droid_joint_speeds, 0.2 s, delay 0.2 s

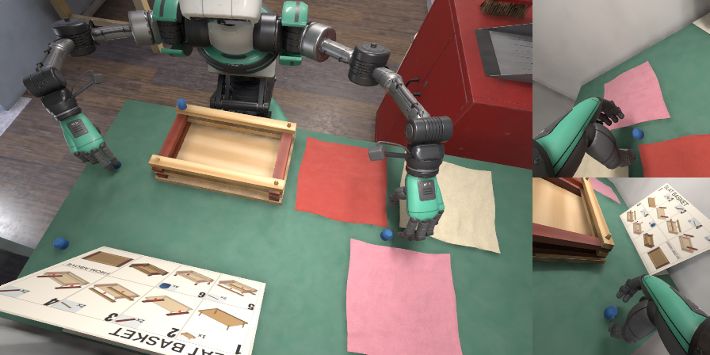R joints 128 67 -83 93 104 -71 -12, 632 -280 850, -2 0 -100, 77 64 -1, 45, tips 14 17 124, 24 77 126, 6 77 125, -10 40 66, -22 39 59. L joints 135 48 -89 43 81 -72 10, 753 487 896, 0 0 -100, -97 -26 0, 60, tips 15 -9 124, 21 -84 126, 4 -84 125, -13 -85 122, -28 -87 109. Torso joints 40. Base. Camera 1012 198 1511, -48 -4 -88, -10 99 1

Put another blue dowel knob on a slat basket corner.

[0.01, 0.02, -0.08, 0.02, 0.01, 0.07, -0.02, 0.53, 0.000, 0.000, 0.000, 0.000, 0.000, 0.000, 0.000, 0.000, 0.000, 0.000, 0.000, 0.000, 0.000, 0.000, 0.000, 0.00, 0.00, 0.00, 0.00, 0.00, 0.00, 0.00, 0.38, 0.000, 0.000, 0.000, 0.000, 0.000, 0.000, 0.000, 0.000, 0.000, 0.000, 0.000, 0.000, 0.000, 0.000, 0.000, 0.000, 0.000, 0.000, 0.00]
